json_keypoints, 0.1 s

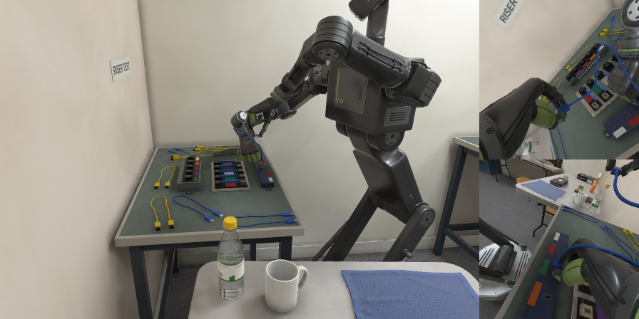R 331 -247 42, -31 14 -94, 32 95 3, 0, tips 15 38 124, 17 55 126, 6 45 62, -10 43 56, -22 42 51. L 405 -115 229, 14 7 -99, -90 42 -10, 12, tips 14 -32 124, 23 -59 125, 6 -60 125, -10 -43 56, -22 -42 51. Base. Camera 862 927 553, -33 -88 -35, -94 35 -1
{"right": {"points": [368.3, -263.2, 155.3, 327.9, -256.4, 42.1, 334.2, -237.4, 42.7], "thumb": [15.4, 37.9, 123.6], "index": [17.0, 55.5, 126.1], "middle": [6.3, 44.9, 62.4], "ring": [-10.1, 43.2, 56.0], "little": [-21.8, 42.1, 50.9]}, "left": {"points": [387.5, -123.5, 347.2, 390.3, -107.8, 227.2, 419.4, -121.3, 230.4], "thumb": [14.2, -32.3, 124.0], "index": [23.3, -59.3, 125.2], "middle": [6.2, -59.8, 125.3], "ring": [-10.3, -42.6, 56.0], "little": [-21.9, -42.0, 51.1]}, "base": [0.0, 0.0, 0.000]}

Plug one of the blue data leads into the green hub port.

{"right": {"points": [368.9, -262.3, 155.1, 328.2, -256.3, 41.9, 334.6, -237.0, 42.4], "thumb": [17.4, 52.9, 117.6], "index": [19.0, 36.5, 118.1], "middle": [6.3, 45.0, 63.1], "ring": [-10.3, 43.4, 55.8], "little": [-22.0, 42.1, 51.4]}, "left": {"points": [387.8, -123.9, 347.1, 396.1, -110.7, 227.7, 414.1, -119.0, 229.7], "thumb": [15.6, -45.2, 120.0], "index": [22.9, -52.5, 123.5], "middle": [6.0, -53.6, 122.2], "ring": [-10.5, -42.9, 55.8], "little": [-21.4, -41.6, 51.0]}, "base": [0.1, -0.1, 0.000]}
